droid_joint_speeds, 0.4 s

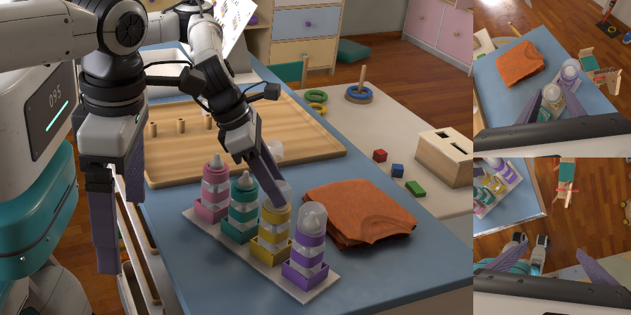R joints -12 135 45 122 -40 85 -127, 301 -219 323, 0 0 -100, 0 -100 0, 128. L joints 93 37 -91 118 -118 85 82, 510 118 163, 51 0 -86, 0 -100 0, 52. Torso joints 296. Base. Camera 452 -757 760, -2 85 -52, 100 6 5

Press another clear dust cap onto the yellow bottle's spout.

[-0.01, 0.01, 0.00, -0.01, 0.00, 0.00, -0.01, 0.00, -0.05, 0.00, -0.03, -0.01, -0.06, -0.04, 0.01, 0.68, -0.001, 0.000, 0.000, 0.000]
